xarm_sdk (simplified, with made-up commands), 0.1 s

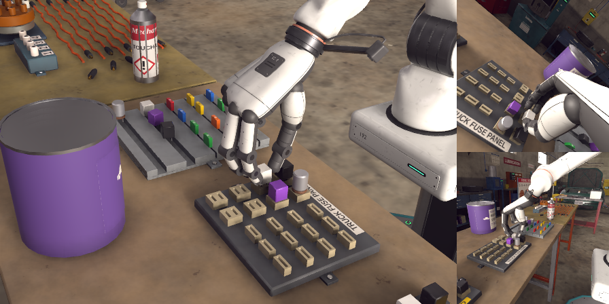R 566 110 47, -1 -1 -100, 100 4 -1, 21, tips 23 47 176, 35 89 178, 9 89 178, -15 61 80, -32 60 72. Base. Camera 1001 733 532, -43 -74 -52, -87 50 2
arm.set_servo_cartesian([565.7, 109.8, 47.2, -179.4, 0.5, 92.5])
arm.set_gripper_position(133)
arm.move_thumb(22.6, 46.7, 175.9)
arm.move_index(34.5, 89.2, 178.4)
arm.move_middle(9.2, 89.3, 178.2)
arm.move_ring(-14.7, 61.1, 79.6)
arm.move_little(-31.5, 59.9, 72.1)
base.move(0.0, 0.0, 0.0)

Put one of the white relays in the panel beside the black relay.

arm.set_servo_cartesian([565.3, 110.4, 59.5, -179.4, 0.5, 92.5])
arm.set_gripper_position(162)
arm.move_thumb(21.4, 41.9, 176.6)
arm.move_index(34.5, 89.5, 178.4)
arm.move_middle(9.2, 88.8, 178.0)
arm.move_ring(-15.0, 61.5, 79.5)
arm.move_little(-30.9, 59.8, 72.0)
base.move(0.2, 0.0, 0.0)
